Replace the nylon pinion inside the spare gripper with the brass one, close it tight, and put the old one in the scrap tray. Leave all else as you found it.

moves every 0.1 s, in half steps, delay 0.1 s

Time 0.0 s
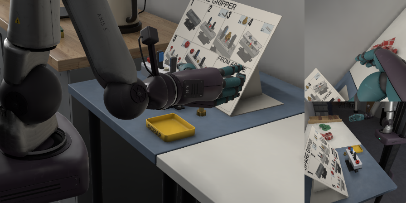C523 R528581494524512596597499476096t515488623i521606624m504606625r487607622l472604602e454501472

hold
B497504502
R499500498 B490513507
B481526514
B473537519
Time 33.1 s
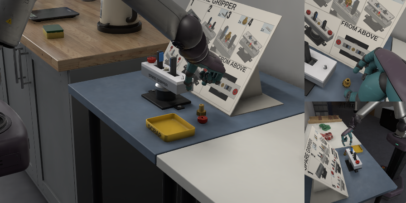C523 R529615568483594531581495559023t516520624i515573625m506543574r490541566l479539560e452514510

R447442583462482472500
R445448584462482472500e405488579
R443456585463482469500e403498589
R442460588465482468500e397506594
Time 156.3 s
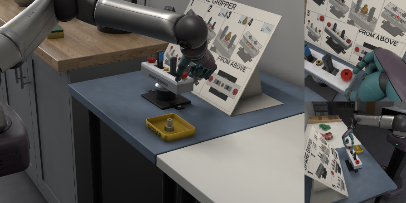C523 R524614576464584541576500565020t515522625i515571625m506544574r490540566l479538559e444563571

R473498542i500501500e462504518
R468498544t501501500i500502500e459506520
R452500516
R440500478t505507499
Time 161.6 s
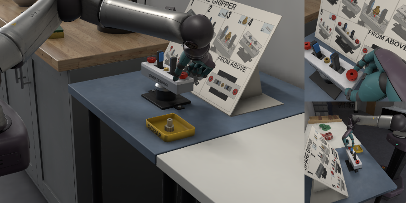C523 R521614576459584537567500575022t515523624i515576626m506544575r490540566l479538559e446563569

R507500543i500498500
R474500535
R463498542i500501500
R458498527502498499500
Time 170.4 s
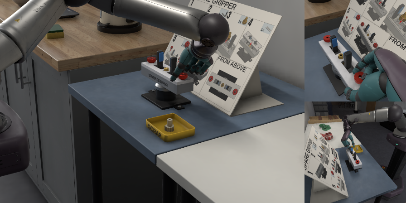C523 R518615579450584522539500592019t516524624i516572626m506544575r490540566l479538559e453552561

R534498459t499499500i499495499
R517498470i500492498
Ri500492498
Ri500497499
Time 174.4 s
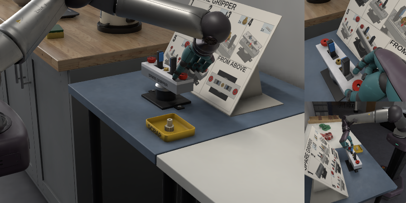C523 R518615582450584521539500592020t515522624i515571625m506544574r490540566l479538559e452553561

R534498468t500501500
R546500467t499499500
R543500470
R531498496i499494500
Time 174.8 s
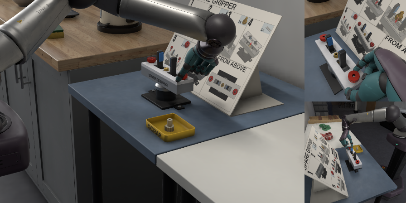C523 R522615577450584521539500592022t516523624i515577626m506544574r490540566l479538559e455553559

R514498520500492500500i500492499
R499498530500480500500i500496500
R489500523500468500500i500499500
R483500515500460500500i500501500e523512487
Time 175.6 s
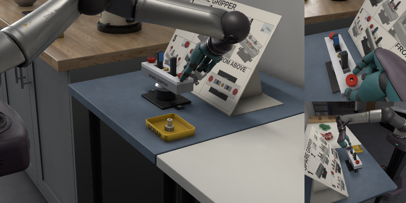C523 R522615580446584509517500599019t515523625i515570625m506544574r490540566l479538559e462556555

hold
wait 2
Rt500505500i500495500
hold
Rt500505500i500495500
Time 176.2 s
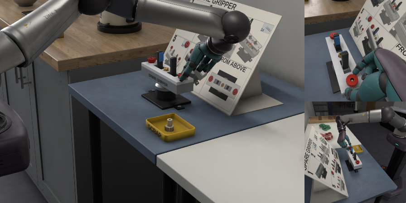C523 R522615580446584508516500599016t515525625i515569625m506544574r490540566l479538559e462556555

Rt500505500i500495500
Rt500505500i500499500
Rt500501499i500498499
Rt500508497i501491497m500500498r500500499l500501499
Rt501515495i503483495m500500497r500500497l501501498
Rt501519494i503480494l501500497
R498496496502508499500m500500497r500500497l501500497
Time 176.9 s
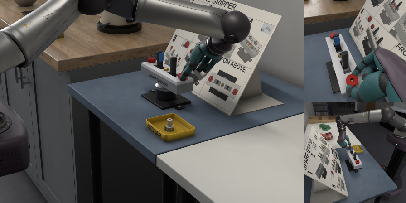C523 R522615580446584508516500599010t515529624i515565625m506544573r490540565l479539558e462556555

R496494497502516499500m500500497r500500497
R496494495502528499500t502519494m500500497r500500497l500500498
R496496495500538500500m500500497r500500497l500500498
R496496495500546500500
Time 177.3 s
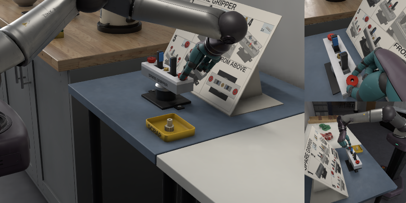C523 R522615581447584513523500597009t514530624i515564625m506544569r490540561l479539555e460554556

R496496495500550500500m500500497r500501497l500501498
R496496495500550500500
R496496495500550500500t505519494m500500497r500501498l500501498
R496498495500550500500e446478522
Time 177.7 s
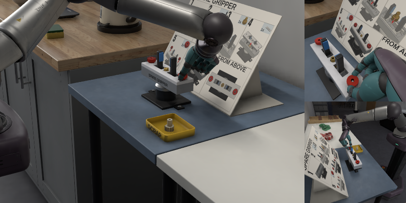C523 R521615580452584526547500588009t512530624i515564625m506544566r490541558l479540553e453549558

R496496495500550500500t507519494m500501497r499501498l500501499
R496498495500550500500
R496496497502550499500
R496496497502552499500
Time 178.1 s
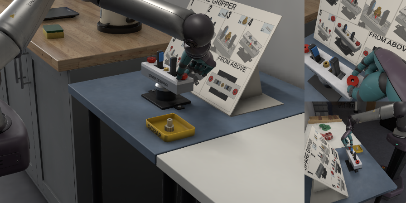C523 R521615580461584538569500572010t512530624i515564625m507545563r490542556l478541551e444545561

R496496497500550500500
R496496497500536500500
hold
Rt509519494r500501499l500501500
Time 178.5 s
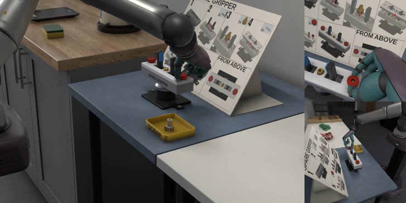C523 R521614580472584547586500552010t512530624i515564625m507545563r490542556l478541551e435542564

hold
hold
Rt507515496i502486495
Rt502505499i500495499
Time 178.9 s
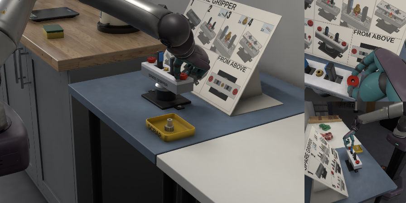C523 R521614580473584548587500549011t512529624i515564625m507545563r490543556l478542551e434541564

Rt500499500i500501500
Rt500497500i500503500
Rt501495500i500505500
Rt503495500i500506500m500499505r500498504l500499501
Rt503496500i500504500m500499506r500499503l501497504
Rt503498501m500500506r500498507l501498506
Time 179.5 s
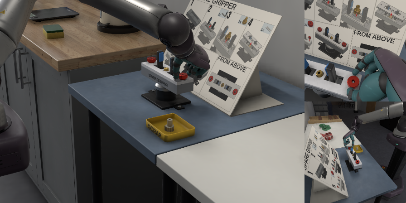C523 R521614581473584548587500549018t512524624i515569626m507545563r490542556l478542551e434541564

Rm500500506r500499504l501499503
Rt501501500m500500505l500500502
Rt500501500m500500502r500500502l500500502
Rm500500502
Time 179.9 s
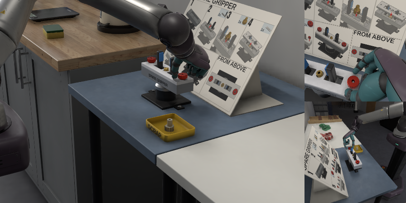C523 R521614581473584548587500549020t515522625i515571626m507544572r490540562l478540556e434541564

Rr500500502
Rr500500502l501500502
Rm500500501r500500502
R499494498t500488500i500511500
R499482498t500486500i500513500e494500501
R498464492501504497500
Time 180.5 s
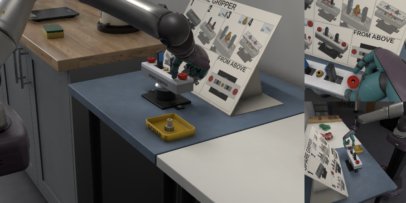C523 R521614581473584548587500549027t515518625i515577626m507544574r490540566l479539559e434541564

R495444485501508493500
R490426469502516486500
R482414453504524480500e427452486
R478412442507528477500e417452485
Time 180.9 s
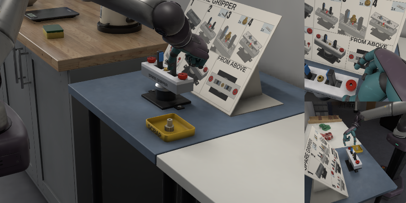C523 R521605578480585549590496544040t515509625i515584626m507544574r490540566l479539559e429538563

R475416434506530475500
R475430434505528478500
R479444437505522482500
R482466449503516488500
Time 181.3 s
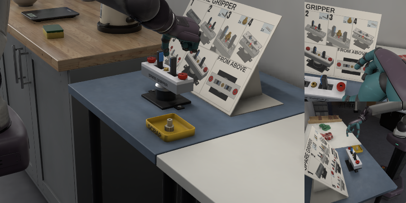C523 R517592569499584554594482529040t515509625i515584626m507544574r490540566l479539559e416530560

R489488463502510490500
R494502478
R497506488
R498502492500502500500
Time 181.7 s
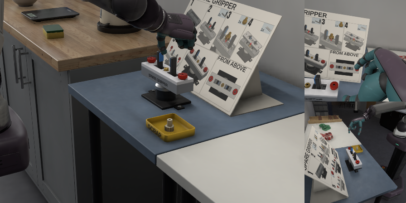C523 R516590563507584554595477523040t515509625i515584626m507544574r490540566l479539559e410528559

hold
R498498496
hold
hold
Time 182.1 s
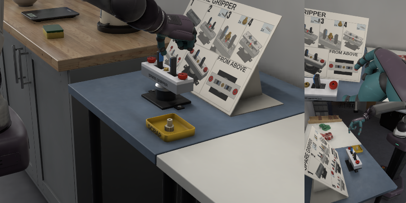C523 R516590563507584554595477522040t515509625i515584626m507544574r490540566l479539559e410528559

hold
hold
hold
hold
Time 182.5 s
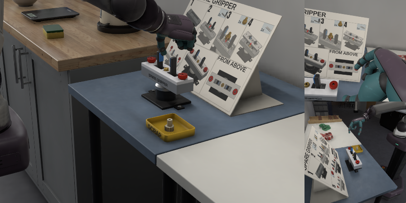C523 R516590563507584554595477522040t515509625i515584626m507544574r490540566l479539559e410528559

hold
hold
hold
hold
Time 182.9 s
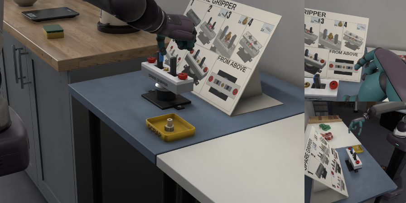C523 R516590563507584554595477522040t515509625i515584626m507544574r490540566l479539559e410528559

done
